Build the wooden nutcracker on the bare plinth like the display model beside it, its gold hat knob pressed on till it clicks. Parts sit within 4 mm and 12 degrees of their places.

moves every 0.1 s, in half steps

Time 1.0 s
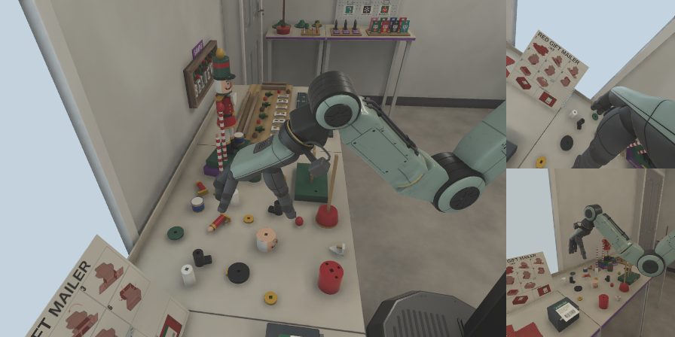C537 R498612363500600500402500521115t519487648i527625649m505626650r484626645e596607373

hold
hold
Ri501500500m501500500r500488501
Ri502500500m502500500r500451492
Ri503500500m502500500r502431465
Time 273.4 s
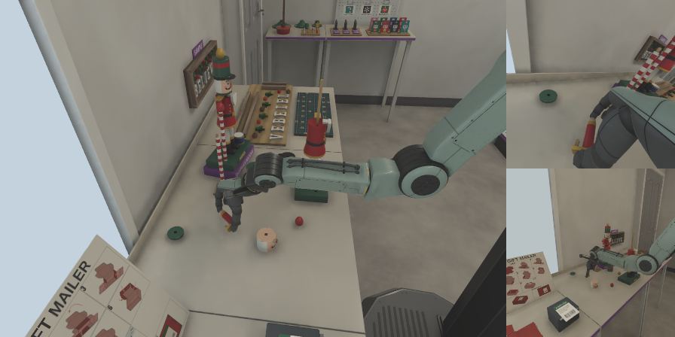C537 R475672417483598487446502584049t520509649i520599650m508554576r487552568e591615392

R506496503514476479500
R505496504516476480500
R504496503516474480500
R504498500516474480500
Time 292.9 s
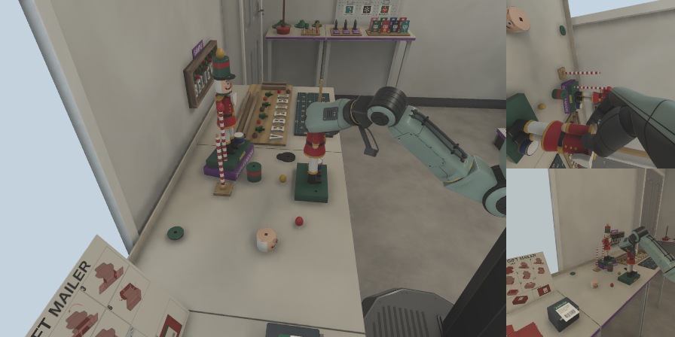C537 R545622455506565576401495512006t519539649i521574650m508554575r487551567e642626386

hold
R500500500t500499500
Ri500501500
Rt500497500i499503500
Rt501496500i499505500
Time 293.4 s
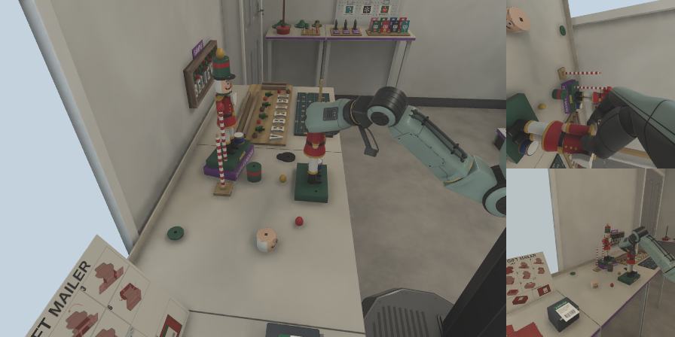C537 R545622455506565576401495512011t519536649i521577650m508554575r487551567e642626386

Ri500503500m500500502r500499502
Rt500497500m500499507r500498506
Rm500498509r500498509
Ri500501500m499499508r500498508
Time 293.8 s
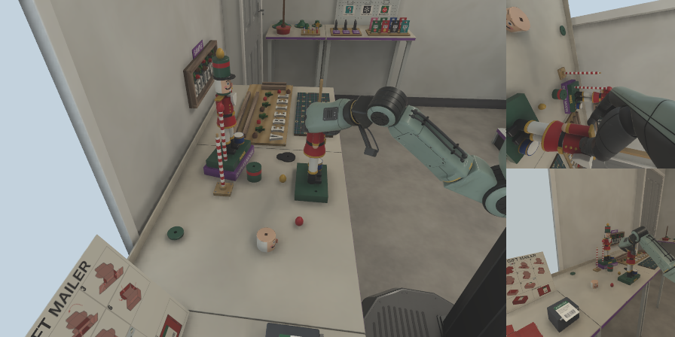C537 R545622455506565576401495512014t520532649i521580650m508552583r487549575e642626386

R499498498m499501504r500499506
R499488487m500500503
R498478476m500500503r500500502
R498474471m500500503
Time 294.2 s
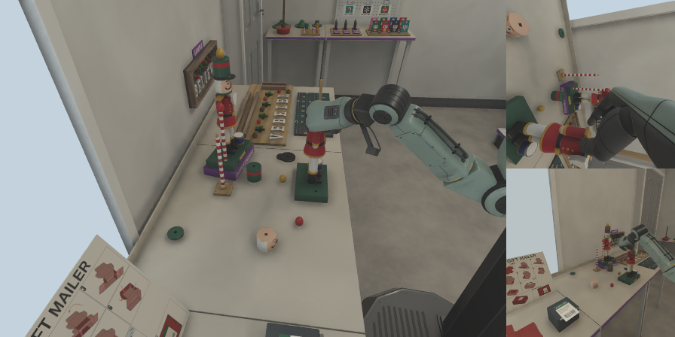C537 R545619451506565576401495512015t520532649i521581650m508552588r487548579e641626387

R499478473
R500486484
R500496496m500500501
hold
hold
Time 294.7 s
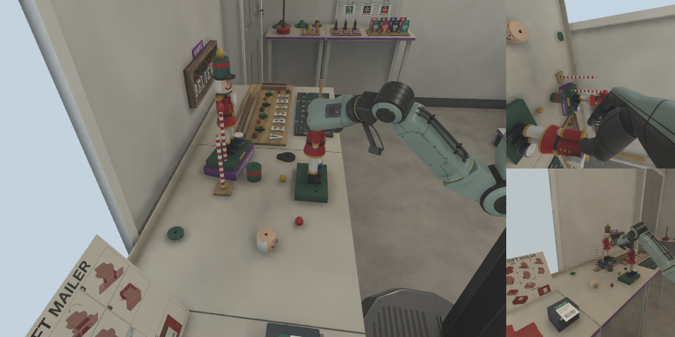C537 R545616448506565576401495512015t520532649i521581650m508552589r487548580e640626387

R494498497494500501500t500498500i499502500
R482496492488500500500t500494500i499505500
R458496482482500501500t500491500i499508500
R435498472478500501500t500490500i499510500
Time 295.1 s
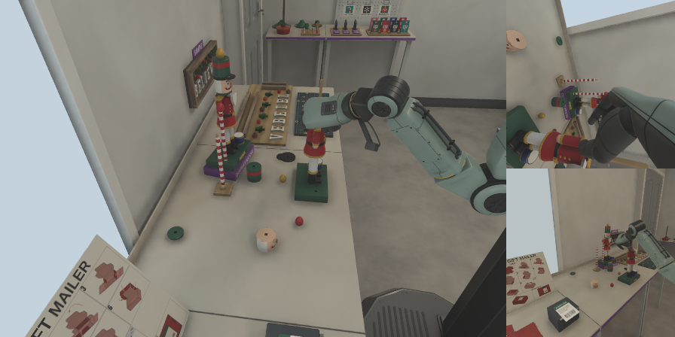C537 R540616446506571570401496513023t519527649i520586650m508552590r487548580e633626389

R417500466474502503500t500489500i499511500
R408502461470502503500t500490500i500509500
R404504462468502504500i500506500
R404506466466502505500
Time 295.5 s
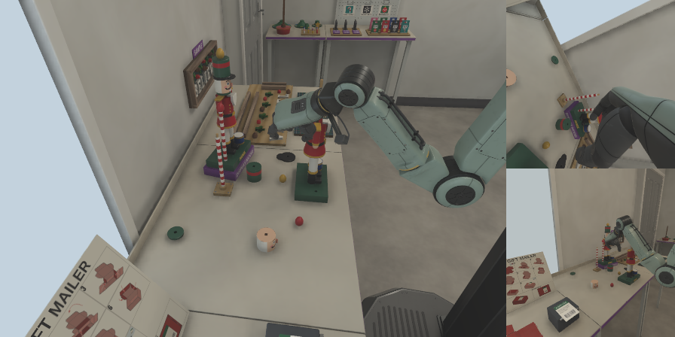C537 R520617437506584553401497515041t519514649i519598650m508552590r487548580e612622393

R403508469464504506500
R404510470464504506500
R403514473464504506500
R405516477464504509500
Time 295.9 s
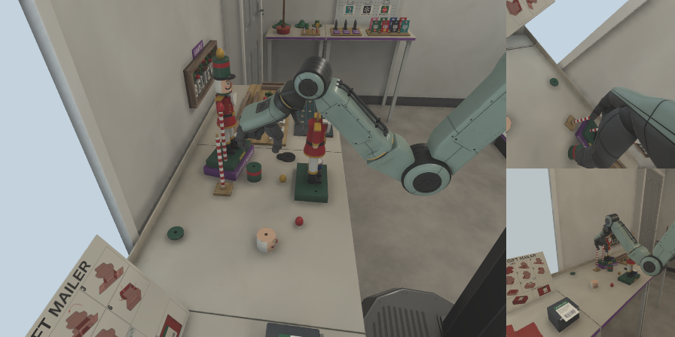C537 R499620430504596529402499519043t519514649i519599650m508552590r487548580e594616397

R405518477464504509500
R405520477464504509500
R404520479465506510500
R403520480465506510500
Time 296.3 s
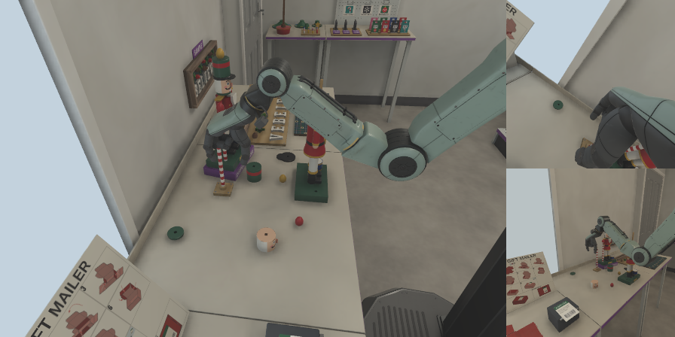C537 R477625424500600502403499524043t519514649i519599650m508552590r487548580e581608402

R402522479465506510500
R404522479467506511500
R410522481472504511500
R416520480476504511500
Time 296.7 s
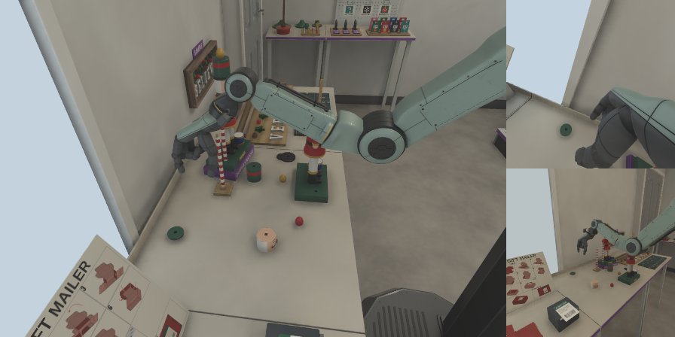C537 R456629418494597478404500527043t519514649i519599650m508552590r487548580e569597406

R424518482478506510500
R431516483480506509500
R442512486483504507500
R464508492485504506500
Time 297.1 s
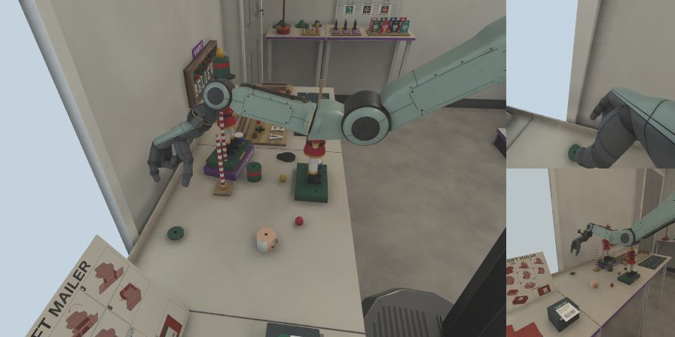C537 R440632413490593464405501530043t519514649i519599650m508552590r487548580e559586408

R483506498489504506500
R494504501
hold
hold
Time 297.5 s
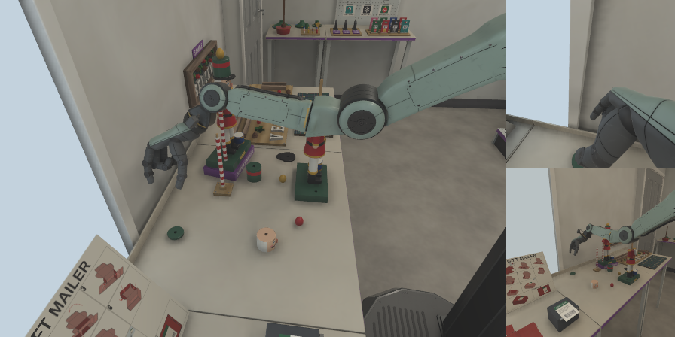C537 R437632413487590459405500531043t519514649i519599650m508552590r487548580e558584409

hold
hold
hold
R501504502
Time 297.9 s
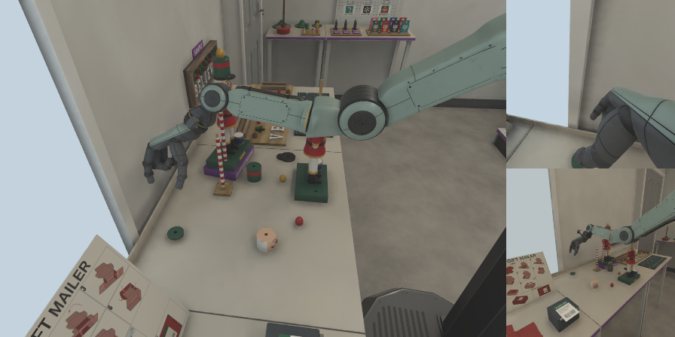C537 R438633413486590460405500531043t519514649i519599650m508552590r487548580e558584409

R500514500e500514500
R500528500e500530500
R500538500e500540500
R500546500e500540500
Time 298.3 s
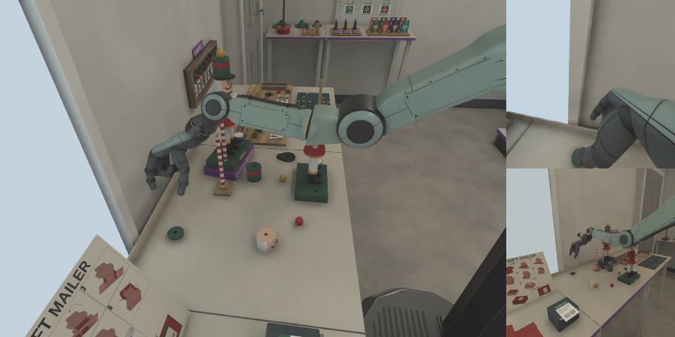C537 R438640413487590460405500531043t519514649i519599650m508552590r487548580e559590409

R500548500e500538500
R500544500e500538500
R500538500e500538500
R500536500e500538500
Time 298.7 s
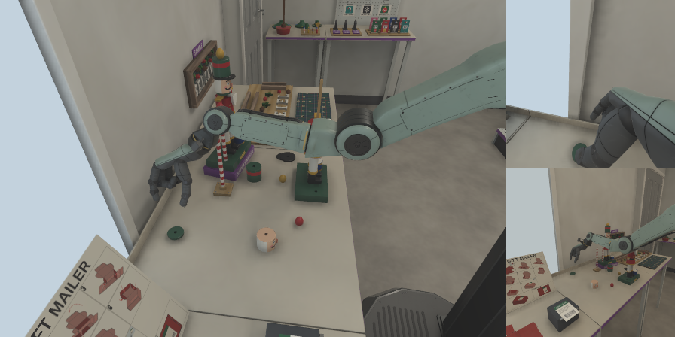C537 R438649413487590460405500531043t519514649i519599650m508552590r487548580e559598409

R500536500e500538500
R500536500e500538500
R500538500e500538500
R500536500e500538500
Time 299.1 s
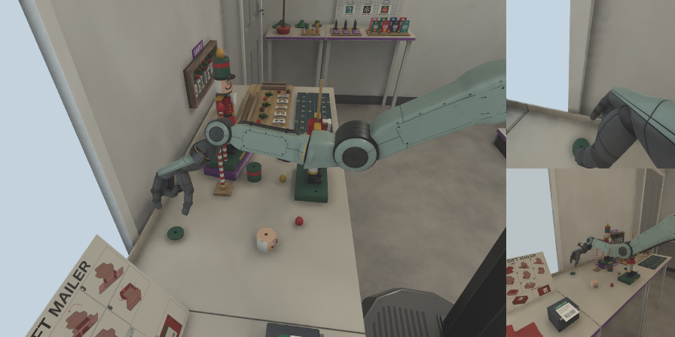C537 R438658413487590460405500531043t519514649i519599650m508552590r487548580e559607409

R500536500e500538500
R500538500e500538500
R500538500e500538500
R500536500e500538500
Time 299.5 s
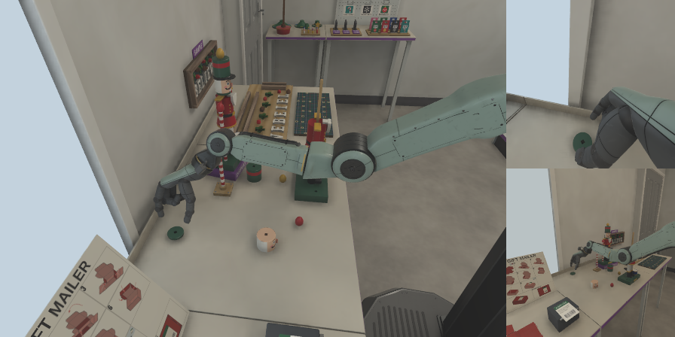C537 R438666413486590460405500531043t519514649i519599650m508552590r487548580e559615409

R500538500e500540500
R500538500e500540500
R500534500e500540500
R500524500e500538500
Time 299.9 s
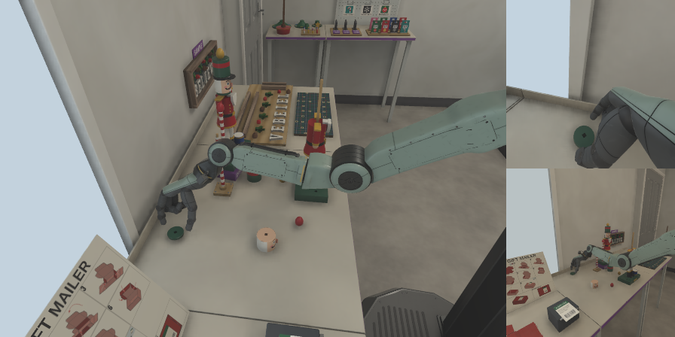C537 R438674413487590459405500531043t519514649i519599650m508552590r487548580e559624409

R500512500e500524500
hold
R502500499
hold
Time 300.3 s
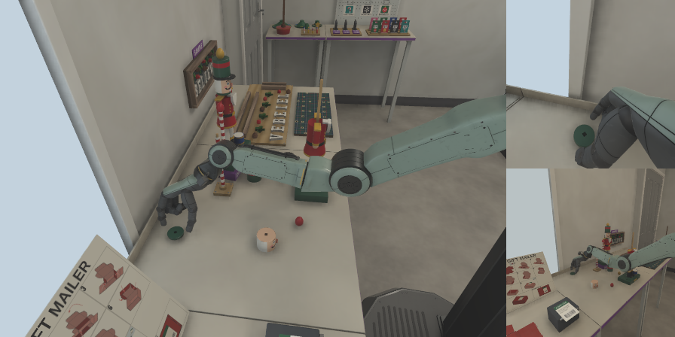C537 R438675413486590460405500531043t519514649i519599650m508552590r487548580e559627409

hold
hold
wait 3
R496508502
R494516501
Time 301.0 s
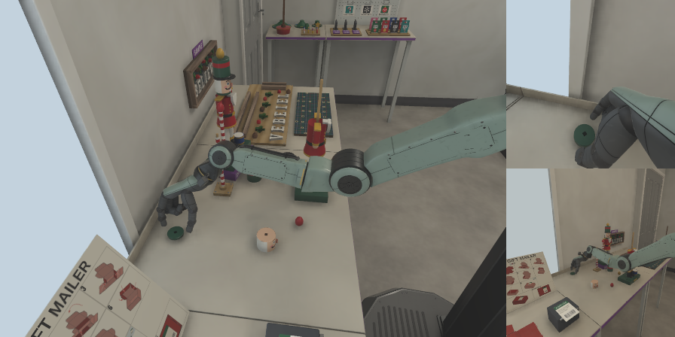C537 R437676413487590460405500531043t519514649i519599650m508552590r487548580e558627409

R495520498
R496520493
R498518492
R498514492
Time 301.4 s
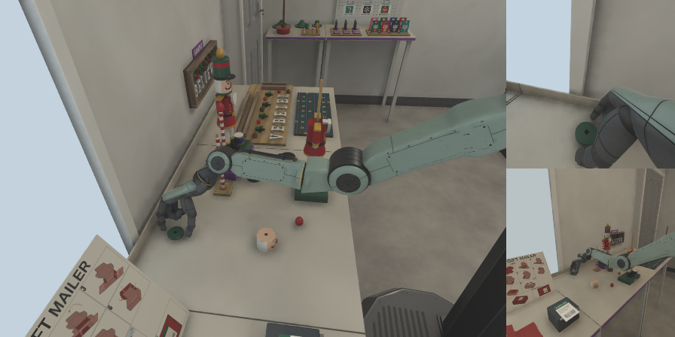C537 R436680412487590459405500531043t519514649i519599650m508552590r487548580e557626409

R498508496
hold
R500502500
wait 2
Rt500506500i500497500
Rt500507500i500495500
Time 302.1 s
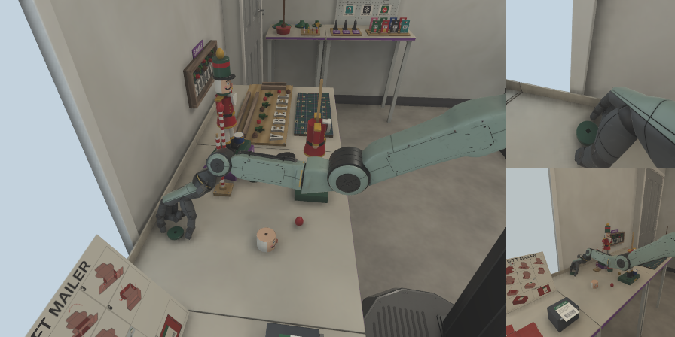C537 R436681412487590459405500531042t520514649i519598650m508552590r487548580e557625408

hold
Rt499505500i500495500
Ri500495500
Rt499504500i500494500
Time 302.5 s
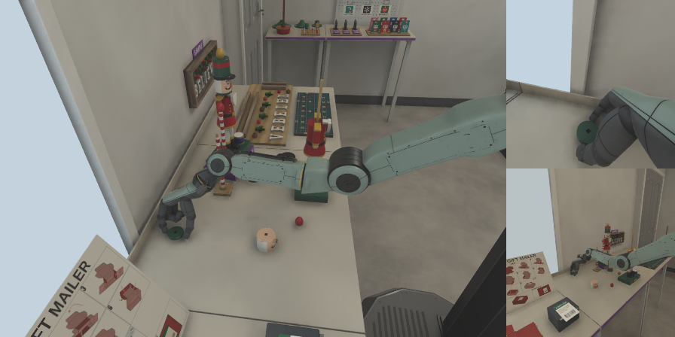C537 R436681412487590459405500531033t520520649i519592650m508552590r487548580e557625408

Rt499504500i500494500
Rt499504500i500494500
Rt499505500i500494500
Rt500505499i501494499m500500499r500500499
R500502500t500511498i501489498m500500496r500500497
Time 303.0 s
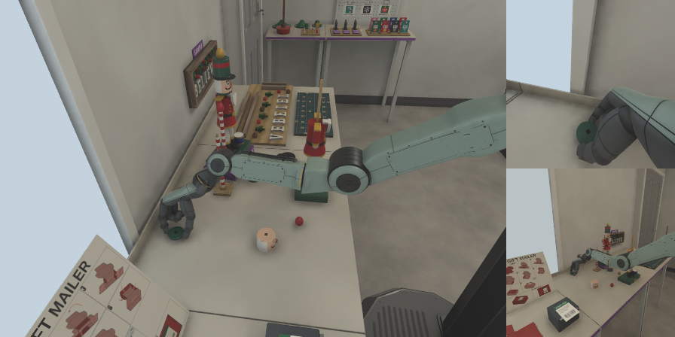C537 R436681412487590459405500531028t520522649i520586651m508552589r487548579e557625408

Rt501516497i502485496r500500496
R500496500m500500496r500500496
R500484500t500518497i502484497m500500496r500500497
R500476500m500500496r500500497
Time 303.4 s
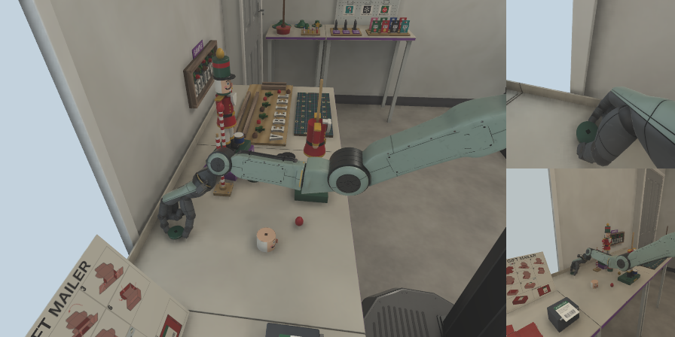C537 R436679412487590460405500531027t520523649i520585650m508552584r487548574e557626408

R500474500m500500496r500500497
R500482500t501517497m500500496r500501497
R500490500m500500496r500501497
R500498500
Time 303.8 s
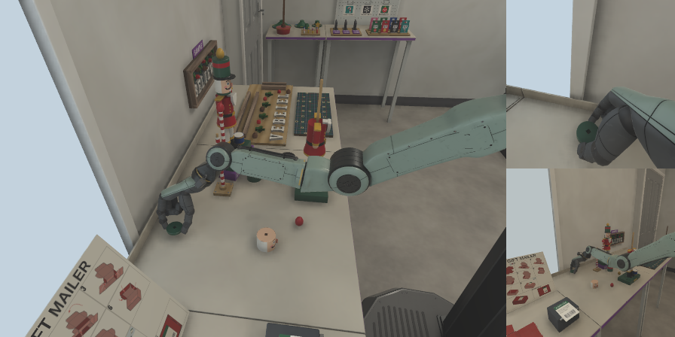C537 R436675412486590460405500531027t520523649i519585650m508552579r487549571e557626408

Rm500501498r500501498
hold
R500498500m500501498r500501498
R500492500e499490498
R500484500r500502499e499480498
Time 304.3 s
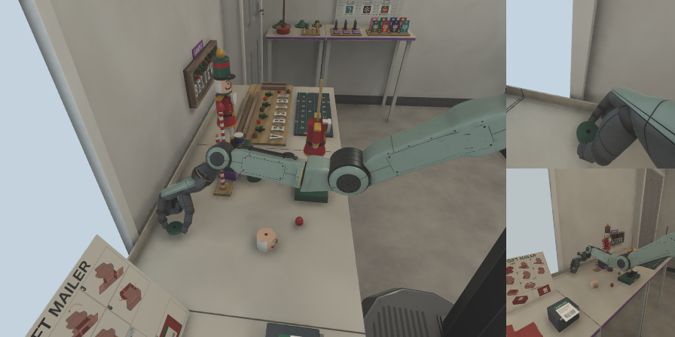C537 R436675412487590460405500531027t520523649i519585650m508554576r487551568e557625408

R500474500e499472498
R500468500e499466498
R500458500e499460498
R500452500e499458498
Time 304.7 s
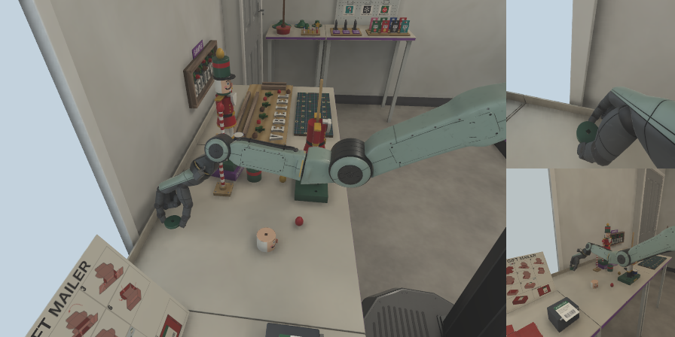C537 R436667412486590460405500531027t520523649i519585650m508554575r487552567e557618408

R500450500e499460498
R502456499e500462500
R500458500e500460500
R500458500e499460498
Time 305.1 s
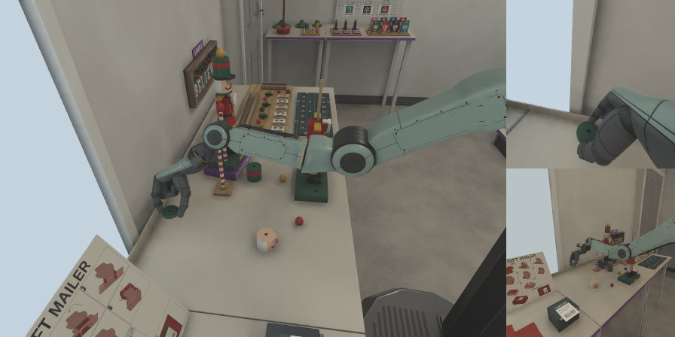C537 R436657412486590460405500531027t520523649i519585650m508554575r487552567e557609408

R500460500e500460500
R500462500e500460500
R500462500e500460500
R500458500e500460500
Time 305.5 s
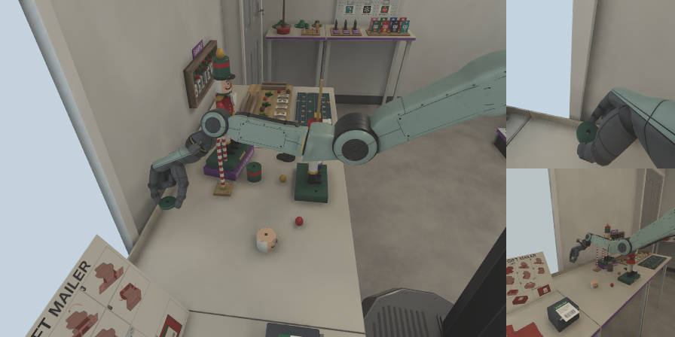C537 R436648412486590460405500531027t520523649i519585650m508554575r487552567e557600408

R500460500e500460500
R500462500e500460500
R500460500e500460500
R500460500e500460500
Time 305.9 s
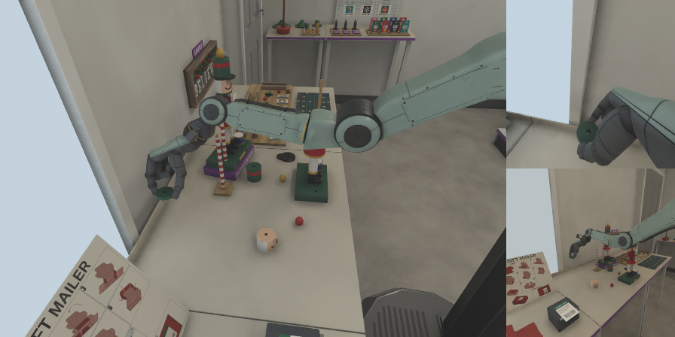C537 R436639412486590460405500531027t520523649i519585650m508554575r487552567e557591408

R502462499e500460500
R502460499e500458500
R500458500e500456500
R500458500e499456498
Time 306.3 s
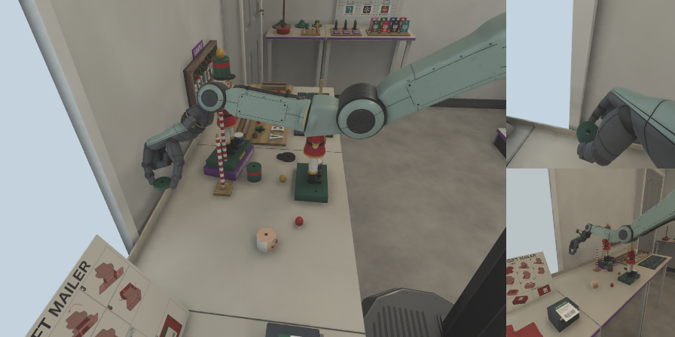C537 R436630411486590460405500531027t520523649i519585650m508554575r487552567e557582408

R500454500e500456500
R500454500e500456500
R500456500e500456500
R500458500e500458500
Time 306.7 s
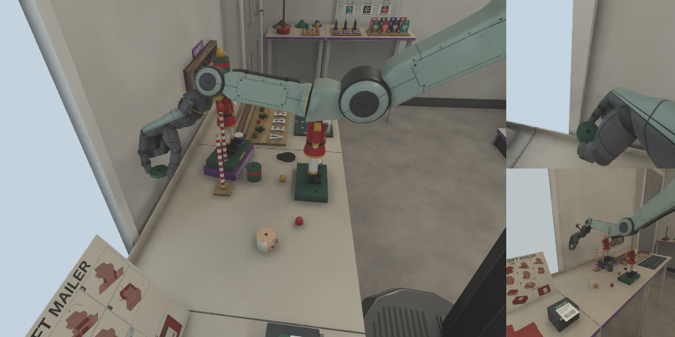C537 R436620412486590460405500531027t520523649i519585650m508554575r487552567e557572408

R500460500e500460500
R500460500e500460500
R500458500e500460500
R500460500e500460500
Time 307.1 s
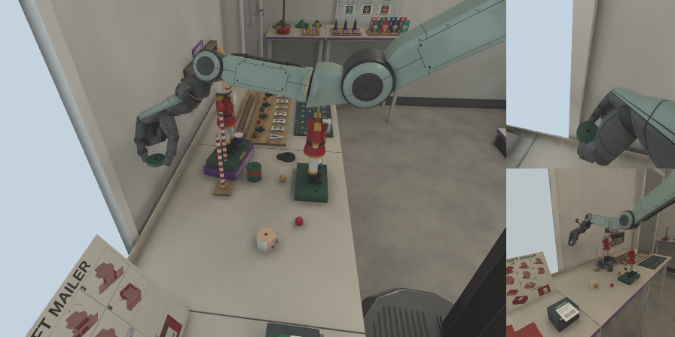C537 R436611412486590460405500531027t520523649i519585650m508554575r487552567e557563408

R500468500e500460500
R500476500e500462500
R500484500e500476500
hold
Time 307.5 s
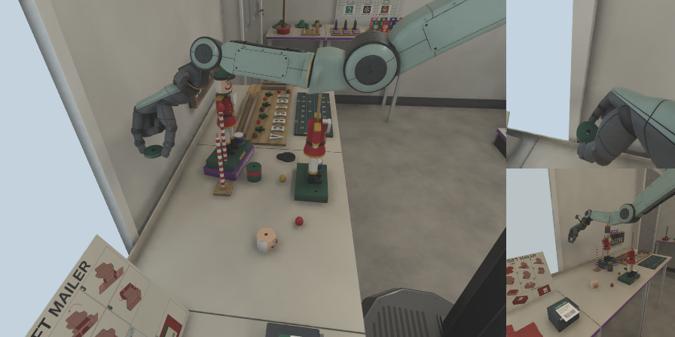C537 R436606412486590460405500531027t520523649i519585650m508554575r487552567e557556408

hold
hold
hold
R510496506500504500500
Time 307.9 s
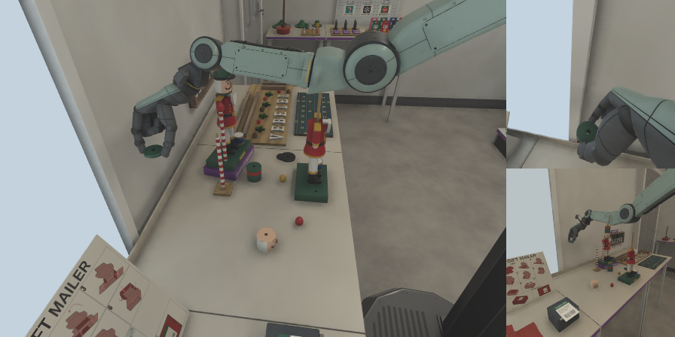C537 R436606412487590460405500531027t520523649i519585650m508554575r487552567e557556408

R524494514500508500500
R541492525500512500500
R556486535500512500500
R570482544499512498500
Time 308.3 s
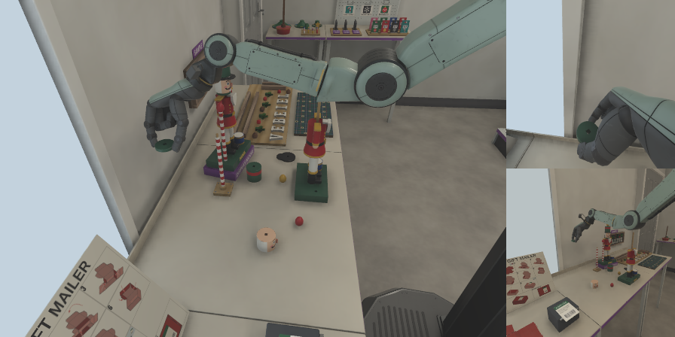C537 R444604417483591461408499539027t520523649i519585650m508554575r487552567e566566408

R578478551499512498500
R581476552500512500500
R582474553499514498500
R583472552499514498500
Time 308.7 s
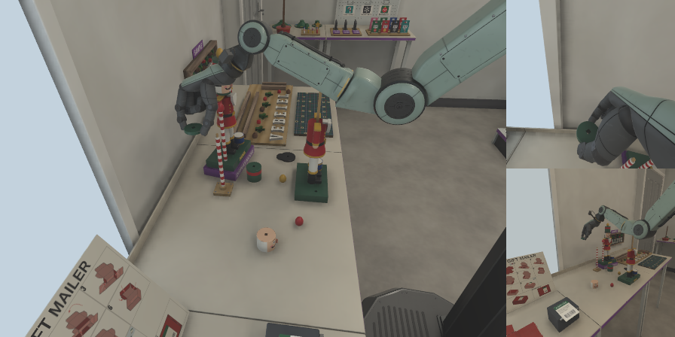C537 R462599428479590463413499549027t520523649i519585650m508554575r487552567e579577410

R585470551499514498500t502517497i502484496
R585470551499516498500
R582468551499516498500
R584468550499516498500
